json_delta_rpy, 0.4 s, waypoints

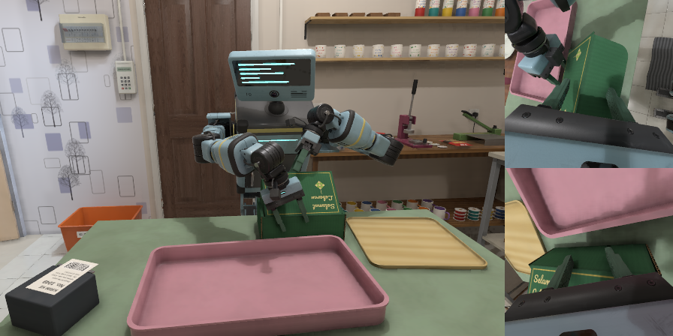R 670 -34 76, 1 37 -93, -2 -93 -37, 60. L 523 -2 190, 38 -49 -79, -90 2 -44, 68. Base. Camera 1501 -225 472, -96 8 -27, 9 100 -1

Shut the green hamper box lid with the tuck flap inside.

{"right": {"position": {"x": -1.4, "y": 1.0, "z": -0.4}, "rotation": {"roll": 0.0, "pitch": 0.2, "yaw": 0.3}}, "left": {"position": {"x": 20.5, "y": -0.7, "z": -23.8}, "rotation": {"roll": 0.2, "pitch": 1.8, "yaw": 0.0}}, "base": {"forward": 0.2, "left": 0.1, "turn_left": 0.0}}
